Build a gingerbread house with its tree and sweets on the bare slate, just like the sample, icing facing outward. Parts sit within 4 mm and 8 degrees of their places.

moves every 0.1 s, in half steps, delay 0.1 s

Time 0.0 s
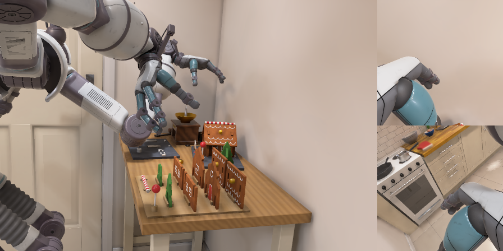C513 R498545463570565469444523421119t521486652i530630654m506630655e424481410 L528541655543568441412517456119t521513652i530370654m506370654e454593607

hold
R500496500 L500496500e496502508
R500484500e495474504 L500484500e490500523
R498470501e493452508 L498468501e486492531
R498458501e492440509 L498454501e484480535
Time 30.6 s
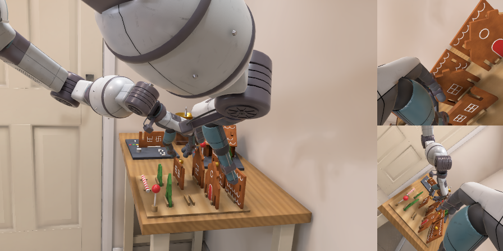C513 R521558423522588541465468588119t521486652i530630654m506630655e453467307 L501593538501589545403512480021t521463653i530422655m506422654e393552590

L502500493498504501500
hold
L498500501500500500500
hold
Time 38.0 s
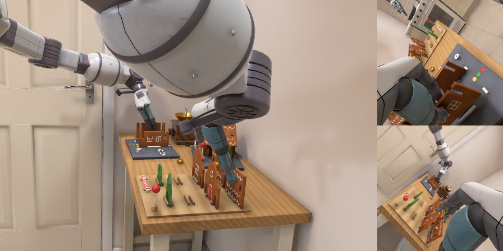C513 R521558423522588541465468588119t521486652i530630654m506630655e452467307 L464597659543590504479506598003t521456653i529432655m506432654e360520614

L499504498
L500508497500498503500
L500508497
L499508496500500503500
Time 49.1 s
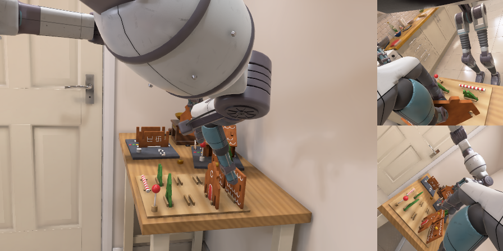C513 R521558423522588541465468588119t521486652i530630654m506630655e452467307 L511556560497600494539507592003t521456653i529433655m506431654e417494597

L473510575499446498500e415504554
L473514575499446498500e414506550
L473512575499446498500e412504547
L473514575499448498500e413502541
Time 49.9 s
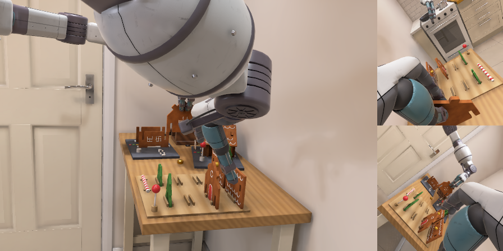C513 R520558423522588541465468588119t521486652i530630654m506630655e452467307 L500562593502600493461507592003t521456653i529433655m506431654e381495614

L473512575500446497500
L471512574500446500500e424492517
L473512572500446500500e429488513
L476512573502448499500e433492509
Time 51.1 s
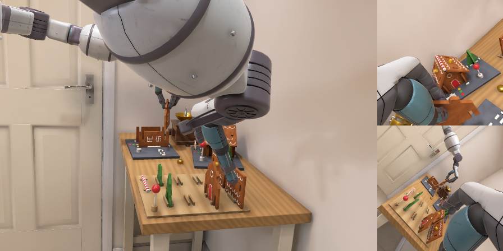C513 R521558423523588541465468588119t521486652i530630654m506630655e452467307 L482570642508600500401508490003t521456653i529433655m506431654e344492619

L484508548502466499500
L490506533503476500500
L493504521501486502500
L499502508501494502500
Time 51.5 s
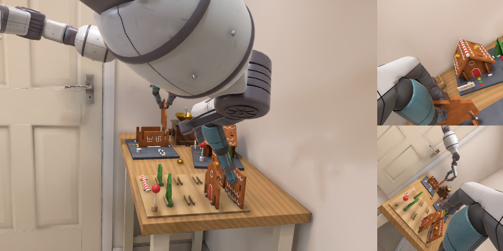C513 R521558423522588541465468588119t521486652i530630654m506630655e452467307 L479571650508600501404508472003t521456653i529433655m506431654e342492619

L500500503
hold
hold
L500502500
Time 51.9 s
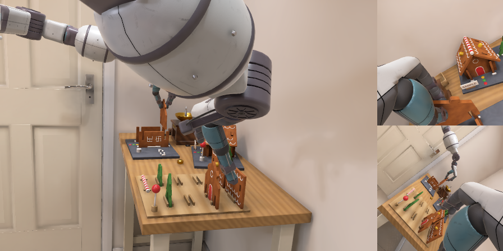C513 R521558423522588541465468588119t521486652i530630654m506630655e452467307 L479571650508600502405508471003t521456653i529433655m506431654e342492619

L502506499500498500500
L503510500500498503500
L504512502498498504500e516494500
L504514502498498504500
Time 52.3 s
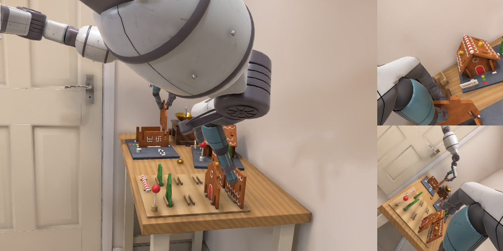C513 R520558423522588541465468588119t521486652i530630654m506630655e452467307 L480573651506600501405506470003t521456653i529433655m506431654e344492619

L504516502
L500528500
L500532500
L500540500
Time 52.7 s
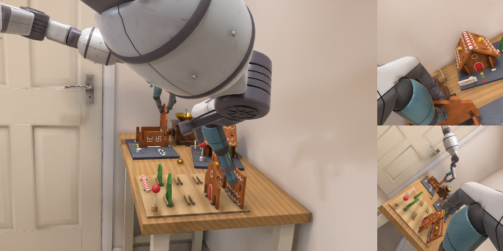C513 R521558423522588541465468588119t521486652i530630654m506630655e452467307 L480578651505600501405505469003t521456653i529433655m506431654e346493619

L500546500
L500546500
L498546501
L498538501
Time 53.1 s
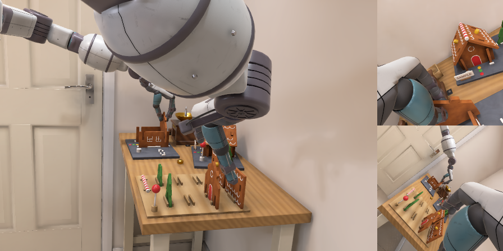C513 R521558423522588541465468588119t521486652i530630654m506630655e452467307 L480588651505600501405505469003t521456653i529433655m506431654e349495619

L500530500
L500518500
L500510500
L500502500
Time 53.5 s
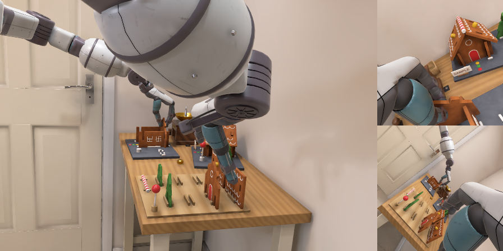C513 R520558423522588541465468588119t521486652i530630654m506630655e452467307 L480593651505600501405505469003t521456653i529433655m506431654e350496618

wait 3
Lt501495499i500504499m500501500
Lt499500500i500501500m500501500
Lt500501500i500499500m500499500
hold
Lt500501500i500499500m500498500
Li500499500m500498500
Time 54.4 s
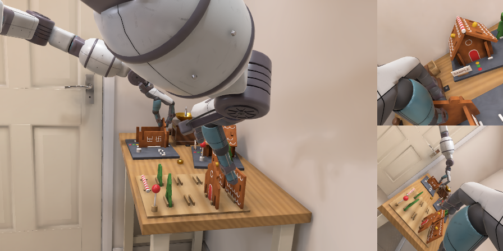C513 R521558423522588541465468588119t521486652i530630654m506630655e452467307 L480593651505600501405505469007t521458654i530431655m506430654e350496618

Lt500505500i500494500m500495500
L500500500t501508499i500489499m500492500
Lt501506500
Lt501502500i500494500
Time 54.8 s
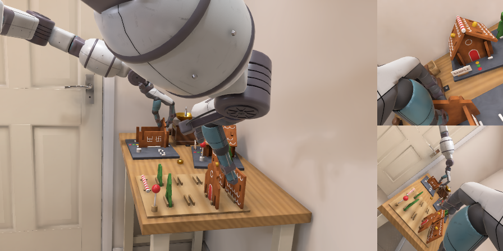C513 R521558423522588541465468588119t521486652i530630654m506630655e452467307 L480593651505600501405505469019t521463653i530424654m506424654e350496618

Lt500499500
hold
L500496500i500501500
L500492500
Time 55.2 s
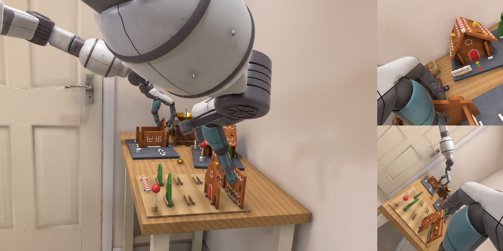C513 R521558423522588541465468588119t521486652i530630654m506630655e452467307 L480592651505600501405505469022t521464653i530421655m506421654e350496618

L500482500
L500470500
L501458494
L503452485501500502500e491482502
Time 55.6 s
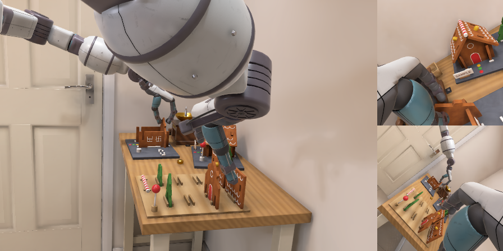C513 R521558423522588541465468588119t521486652i530630654m506630655e452467307 L480587650505600501405506469022t521463653i530421655m506421654e348495619

L511452469504500502500
L518458448506502501500
L523472426507502502500
L530486405508500504500
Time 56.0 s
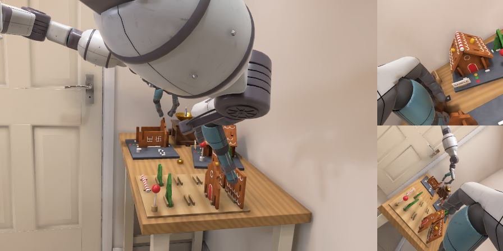C513 R521558423522588541465468588119t521486652i530630654m506630655e452467307 L483578640504600505405506470022t521463653i530421655m506421654e347492619

L536496390508502504500
L537502382510502503500e542498498
L539504378510502503500e549498497
L539502378508502501500e562502495
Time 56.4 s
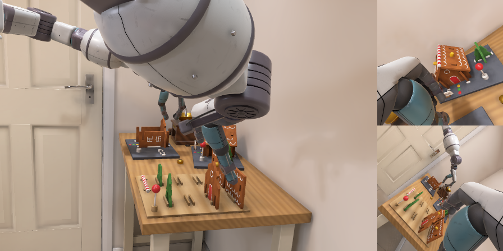C513 R521558423522588541465468588119t521486652i530630654m506630655e452466307 L492578612502599513404506472022t521463653i530421655m506421654e356492618

L537508379508502504500e566506494
L538502381510502503500e575504489
L537504379510502503500e583506486
L537504379510502503500e589506481
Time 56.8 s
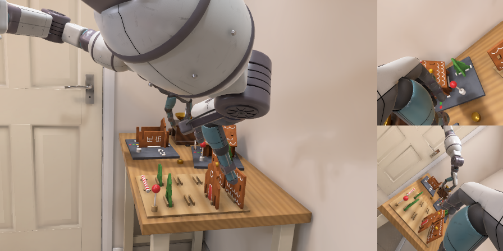C513 R521558423522588541465468588119t521486652i530630654m506630655e452467307 L501579586501598520404506473022t521463653i530421655m506421654e372494616

L537504379510502503500e597506474
L538500381510502503500e599506468
L537504379510502503500e604508461
L538504381510502503500e607508454
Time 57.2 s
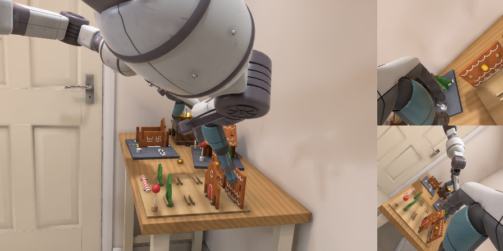C513 R521558423522588541465468588119t521486652i530630654m506630655e452467307 L509579561499596527403507475022t521463653i530421655m506421654e393495610

L537506379510502503500e609508447
L537502379510502503500e609508437
L537504379510502503500e608510430
L538502381510502503500e605508423
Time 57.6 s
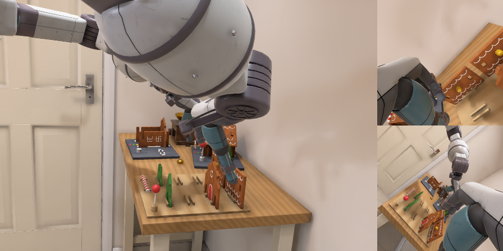C513 R521558424523588541465468588119t521486652i530630654m506630655e452467307 L516579538498594533403507476022t521463653i530421655m506421654e417497596

L534506382510502503500e600510416
L536502385510502503500e593508411
L532506396508502501500e581510416
L526502413507500502500e564508426
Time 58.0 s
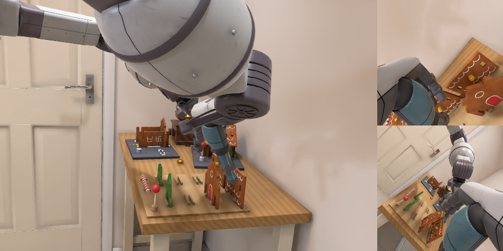C513 R521558423522588541465468588119t521486652i530630654m506630655e453467307 L525581511497591540403506478022t521463653i530421655m506421654e437499578

L519500437506500501500e545504444
L513498459
L505502478
hold
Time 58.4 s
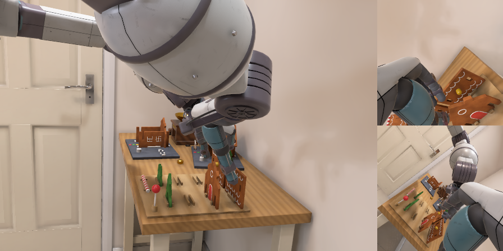C513 R521558423522588541465468588119t521486652i530630654m506630655e453467307 L527581503496591542403506478022t521463653i530421655m506421654e444500569

hold
hold
hold
L500504500501502502500
L503508500
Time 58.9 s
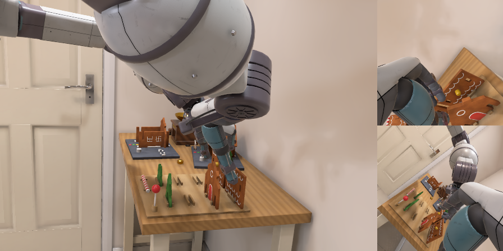C513 R521558423522588541465468588119t521486652i530630654m506630655e452467307 L527581503496591542403506478022t521463653i530421655m506421654e444500569

L503516500
L500524500
L500534500501502502500
L500538500e504514492
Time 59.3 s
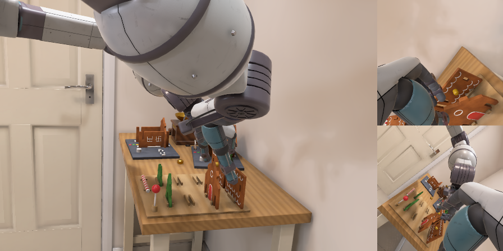C513 R521558423522588541465468588119t521486652i530630654m506630655e452467307 L527586504496590543402505479022t521463653i530421655m506421654e445503568

L502536499
L502532499
L500524500
L498516501
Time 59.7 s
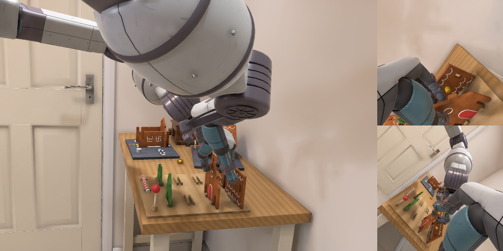C513 R521558423522588541465468588119t521486652i530630654m506630655e452467307 L527593504496590543402505479022t521463653i530421655m506421654e445506567

hold
L499502498
Lt500499500i500502500m500502500
Lt500495500i500505500m500505500
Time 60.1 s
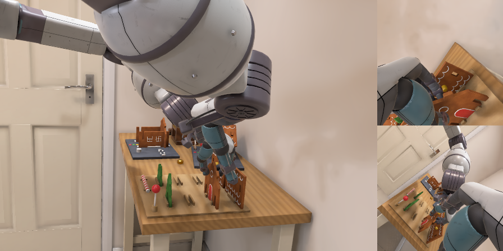C513 R521558423522588541465468588119t521486652i530630654m506630655e452467307 L527594504496590543402505480022t521463653i530421655m506421654e445507567

Lm500505500
Lt500495500i500505500m500505500
Lt500496500i500505500m500505500
Lt500496500i500505500m500505500
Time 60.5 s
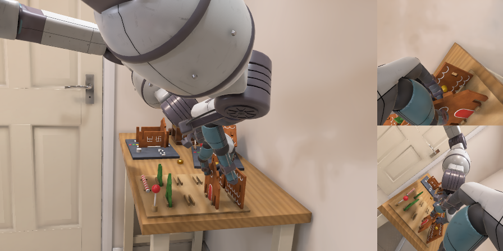C513 R521558423522588541465468588119t521486652i530630654m506630655e452467307 L527594504496590543402505480011t521458653i530427655m506427655e445507567

Lt500496500i500506500m500505500
Lt500501500i500506500m500505500
Lt500498499i500502499m500501499
Lt501493498i500502498
